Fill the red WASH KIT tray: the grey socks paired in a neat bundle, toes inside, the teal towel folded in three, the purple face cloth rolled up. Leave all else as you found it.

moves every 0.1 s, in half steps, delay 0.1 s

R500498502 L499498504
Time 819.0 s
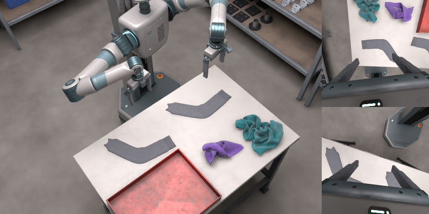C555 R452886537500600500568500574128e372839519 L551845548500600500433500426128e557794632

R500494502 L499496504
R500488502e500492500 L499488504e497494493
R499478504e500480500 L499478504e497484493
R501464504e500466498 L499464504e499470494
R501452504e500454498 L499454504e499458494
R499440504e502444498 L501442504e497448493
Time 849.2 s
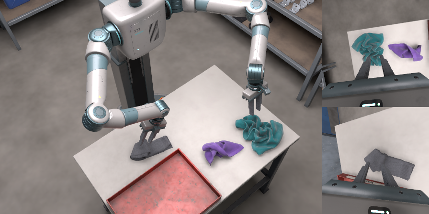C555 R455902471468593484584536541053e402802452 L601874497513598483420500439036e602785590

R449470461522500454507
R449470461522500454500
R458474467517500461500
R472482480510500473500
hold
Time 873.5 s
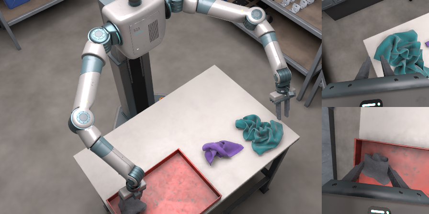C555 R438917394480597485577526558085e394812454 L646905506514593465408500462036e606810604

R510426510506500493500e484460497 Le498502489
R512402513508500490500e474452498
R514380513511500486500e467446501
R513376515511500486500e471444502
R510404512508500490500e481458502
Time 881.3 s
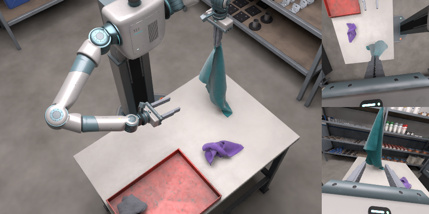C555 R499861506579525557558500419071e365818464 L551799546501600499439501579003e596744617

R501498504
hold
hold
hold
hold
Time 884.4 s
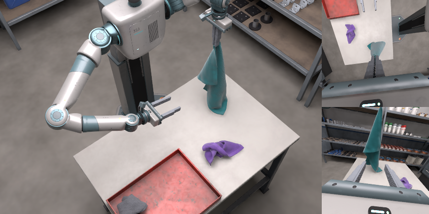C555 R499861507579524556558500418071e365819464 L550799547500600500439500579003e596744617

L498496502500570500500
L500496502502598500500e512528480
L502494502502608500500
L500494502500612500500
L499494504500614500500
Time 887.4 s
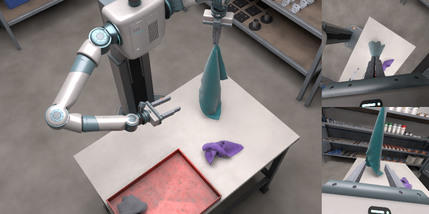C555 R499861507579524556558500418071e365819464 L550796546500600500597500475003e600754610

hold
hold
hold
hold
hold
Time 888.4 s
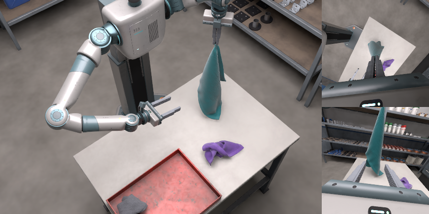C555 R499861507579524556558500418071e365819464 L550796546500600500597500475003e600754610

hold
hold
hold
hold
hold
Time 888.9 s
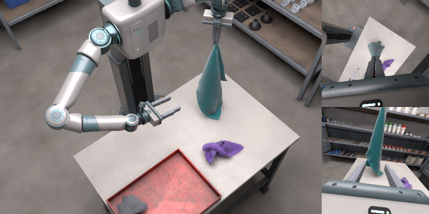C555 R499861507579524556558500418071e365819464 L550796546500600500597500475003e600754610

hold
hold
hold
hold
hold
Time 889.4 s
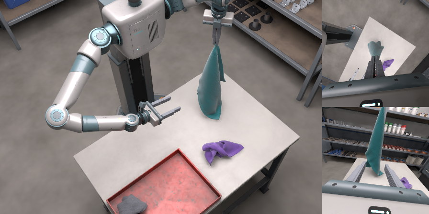C555 R499861507579524556558500418071e365819464 L550796546500600500597500475003e600754610

hold
hold
hold
hold
hold
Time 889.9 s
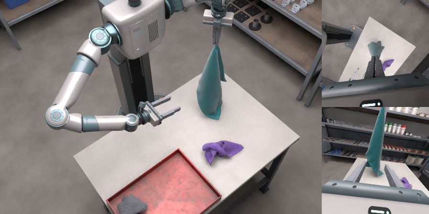C555 R499861507579524556558500418071e365819464 L550796546500600500597500475003e600754610

hold
hold
hold
hold
hold
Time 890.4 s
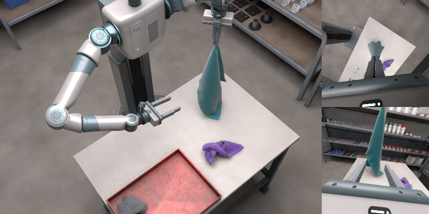C555 R499861507579524556558500418071e365819464 L550796546500600500597500475003e600754610

hold
hold
hold
hold
hold
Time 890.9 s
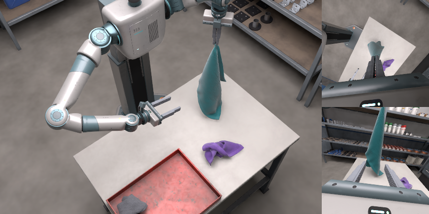C555 R499861507579524556558500418071e365819464 L550796546500600500597500475003e600754610

hold
hold
hold
hold
hold
R499482504 L498478502498504500500
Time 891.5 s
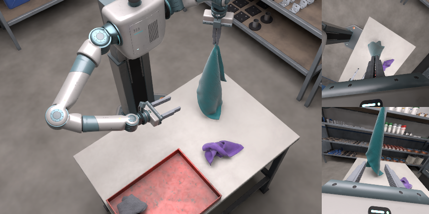C555 R499861507579524556558500418071e365819464 L550796546500600500597500475003e600754610

R499464504 L494458499498506500500
R499448504 L493440496498508500500
R499442504 L491432496500508500500
R499440504 L491430496500510500500e479466483
R499442504 L493434496e479466485
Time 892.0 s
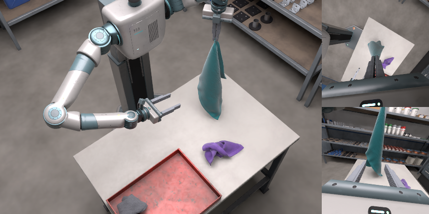C555 R499853507579524556558500418071e364814463 L549786545500600500596500470003e598750608

R500458502 L494452499500506500500
hold
R499488504
L500494502
hold
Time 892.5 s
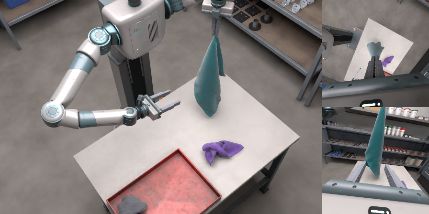C555 R499847507579524556558500418071e363811463 L548781545500600500595500468003e596746607

hold
hold
hold
hold
hold
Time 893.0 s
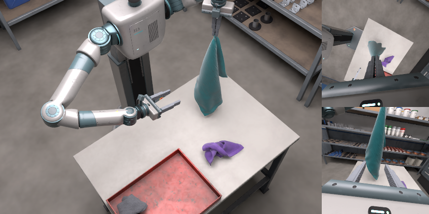C555 R499847507579524556558500418071e363811463 L548780545500600500595500468003e596746607

hold
hold
hold
hold
hold
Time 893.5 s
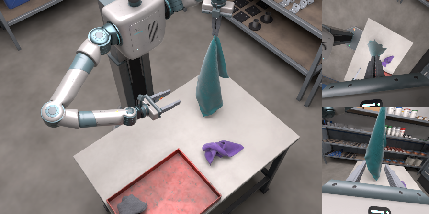C555 R499847507579524556558500418071e363811463 L548780545500600500595500468003e596746607

hold
hold
hold
hold
hold
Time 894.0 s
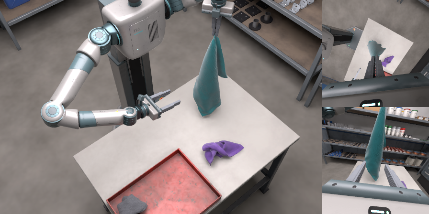C555 R499847507579524556558500418071e363811463 L548780545500600500595500468003e596746607

hold
hold
hold
hold
hold
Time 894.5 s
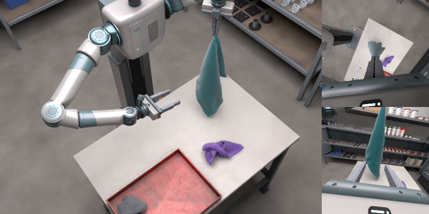C555 R499847507579524556558500418071e363811463 L548780545500600500595500468003e596746607

hold
hold
hold
hold
hold
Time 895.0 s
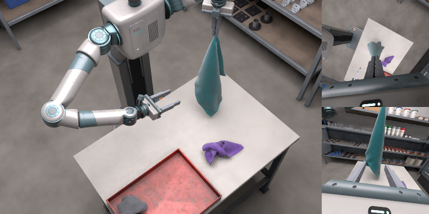C555 R499847507579524556558500418071e363811463 L548780545500600500595500468003e596746607

hold
hold
hold
hold
hold
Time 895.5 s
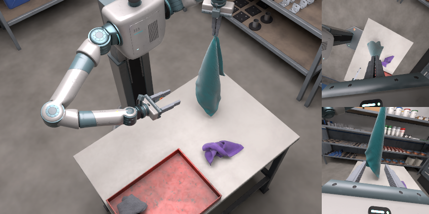C555 R499847507579524556558500418071e363811463 L548780545500600500595500468003e596746607

hold
hold
hold
hold
hold
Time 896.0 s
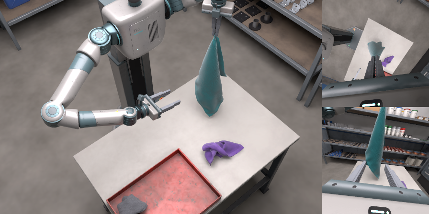C555 R499847507579524556558500418071e363811463 L548780545500600500595500468003e596746607

hold
hold
hold
hold
hold
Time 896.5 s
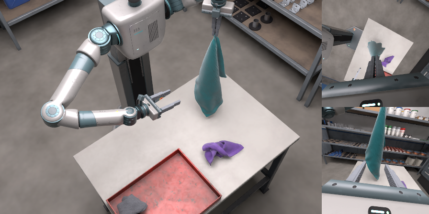C555 R499847507579524556558500418071e363811463 L548780545500600500595500468003e596746607

hold
hold
hold
hold
hold
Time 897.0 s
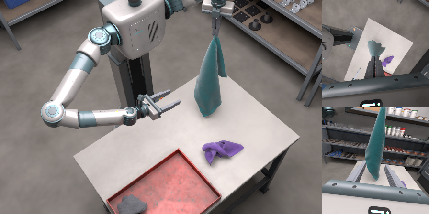C555 R499847507579524556558500418071e363811463 L548780545500600500595500468003e596746607

hold
hold
hold
hold
hold
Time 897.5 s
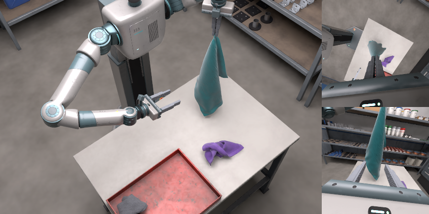C555 R499847507579524556558500418071e363811463 L548780545500600500595500468003e596746607

hold
hold
hold
hold
hold
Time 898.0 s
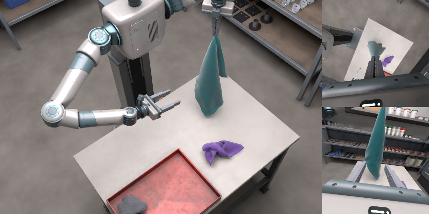C555 R499847507579524556558500418071e363811463 L548780545500600500595500468003e596746607

hold
hold
hold
hold
hold
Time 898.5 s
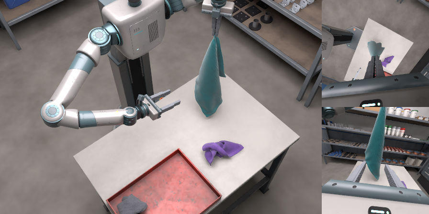C555 R499847507579524556558500418071e363811463 L548780545500600500595500468003e596746607

hold
hold
hold
hold
hold
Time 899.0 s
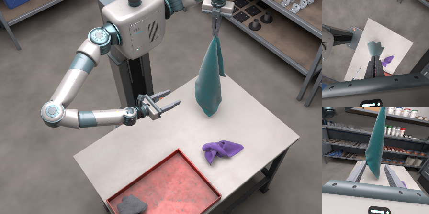C555 R499847507579524556558500418071e363811463 L548780545500600500595500468003e596746607

hold
hold
hold
hold
hold
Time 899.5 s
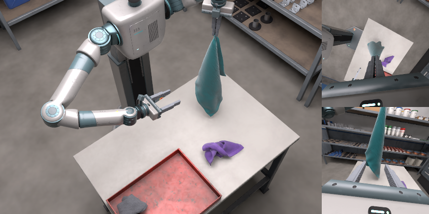C555 R499847507579524556558500418071e363811463 L548780545500600500595500468003e596746607

hold
hold
hold
R499500496498488500500e516498491 L476498505500516500500
R498502489498478500500 L451498508500532500500
R497502483500468500500 L430500510500546500500
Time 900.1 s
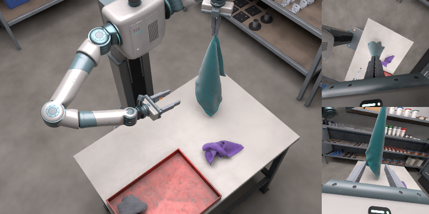C555 R499848506577524560562500421071e365811462 L546780545500600500593500463003e595746606

R494502480500466500500 L420500510500552500500
R494502480500464500500 L418500511500552500500e479490455
R494502480500464500500 L418498511500554500500e475488452
R496500483500462500500 L417498513500552500500e474488451
R496500483500462500500 L417498513500552502500e472492447
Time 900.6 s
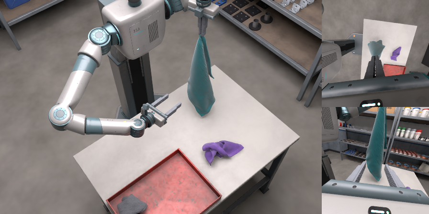C555 R498848502560524576579500438071e375813459 L530781546501600500574499433003e591744597

R496500481500464500500 L417500513500552502500e470500438
R496502481500464500500 L420500512500554502500e470520418
R496502481498464500500 L420502512500552500500e467540397
R496504483498464500500 L424502510502550500500e463554386
R495504485498468500500 L430508510502544500500e460556391
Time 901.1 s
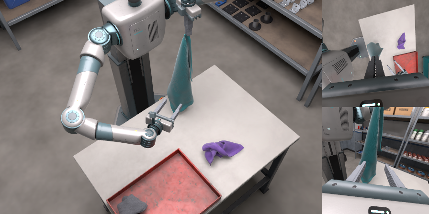C555 R497849498540524589591500459071e389814455 L514781548501600499547499412003e584746581

R496506489500474502500 L441514510502538502500e464554409
R497506493500480500500 L455524509500530500500e474546431
R498508498500484500500 L467532509500522500500e484540452
R500510502 L480540508500514500500e495540466
R499510504500492500500 L486542507
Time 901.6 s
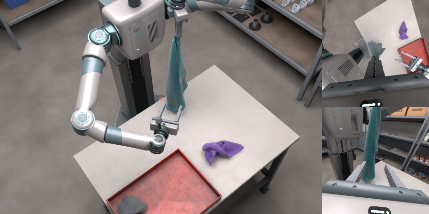C555 R496851495526524593596500473071e398815454 L505786549501600500528500404003e579754568

R502508502 L493532505500506502500
hold
hold
hold
L499498506500500500500
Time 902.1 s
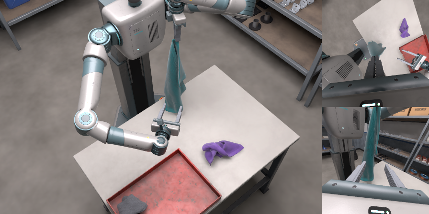C555 R497852495525524594597500475071e400815454 L505790549500600500526500403003e579758566

hold
hold
hold
hold
R501498504 L501500504
